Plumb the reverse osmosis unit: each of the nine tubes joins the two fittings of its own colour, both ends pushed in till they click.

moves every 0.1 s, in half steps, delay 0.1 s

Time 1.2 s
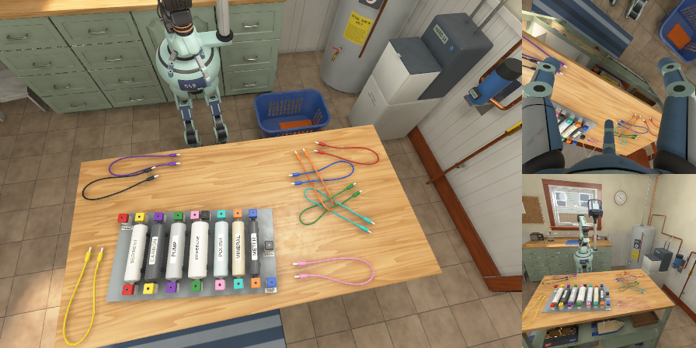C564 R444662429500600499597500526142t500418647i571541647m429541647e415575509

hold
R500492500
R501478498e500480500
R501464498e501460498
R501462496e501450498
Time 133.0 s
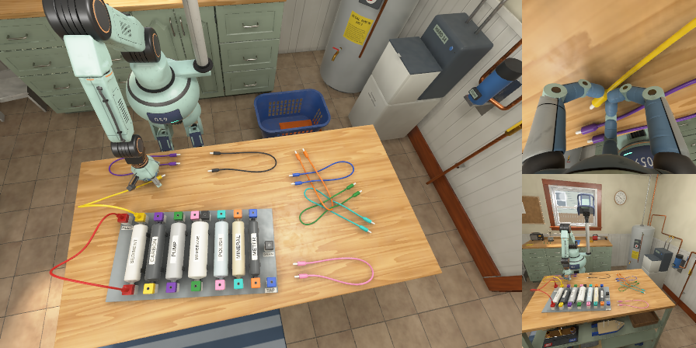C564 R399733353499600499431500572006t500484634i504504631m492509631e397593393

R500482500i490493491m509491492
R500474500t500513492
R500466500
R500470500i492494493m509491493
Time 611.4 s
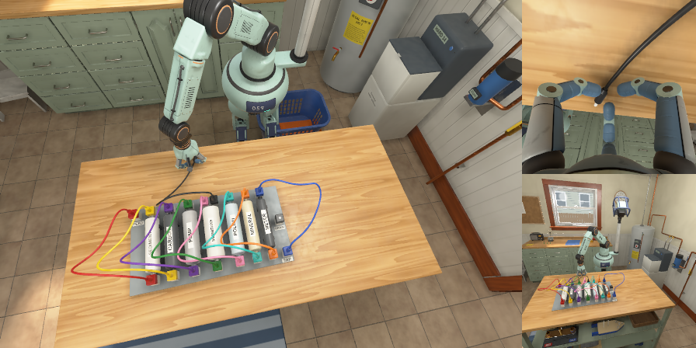C564 R435731375501600508402500520027t500479632i519511633m481511632e467601415

R506506529510492497500
R504504518506496499500
hold
hold
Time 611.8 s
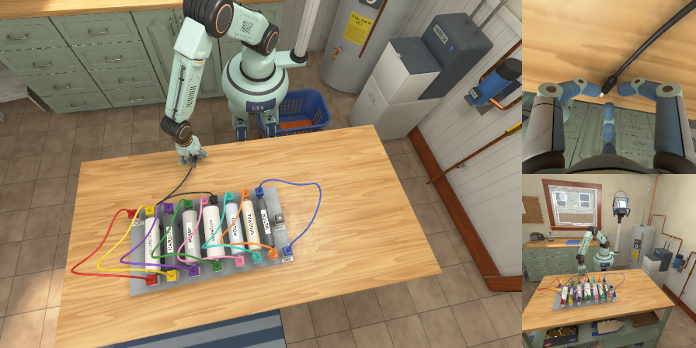C564 R436731381502599514401500515027t500479632i519511633m481511632e467601416

hold
R500504497
R499506494
R498508493
R498510496
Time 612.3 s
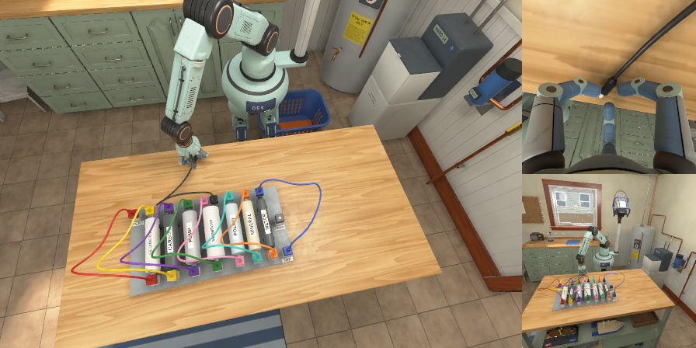C564 R436732380502599514401499515027t500479632i519511633m481511632e467601415

R500510500500500497500
R500510500
R500510500500500500500
R501508498
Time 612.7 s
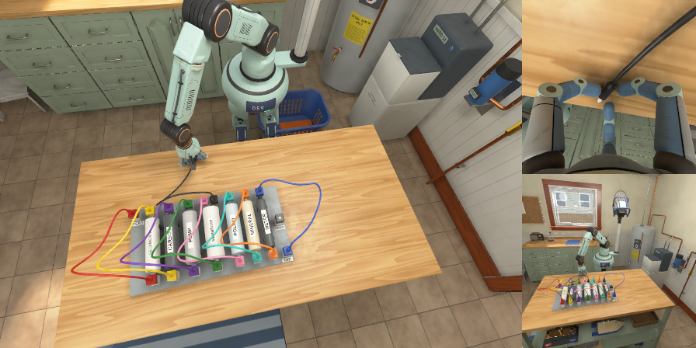C564 R436734380503599514401501515027t500479632i519511633m481511632e466603414

R501508498
R500506500
R500500500
hold
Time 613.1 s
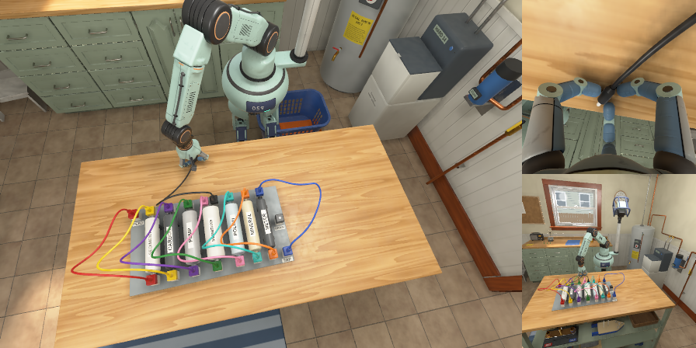C564 R436736380502599514401500515026t500479632i518510632m481511632e466604413

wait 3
Ri500501501
Ri499500501
Rt500504500i496498500m504498500
Ri496498500
R499502502t500504500i496497500m504498500
Rt500498500i501500500m504497500
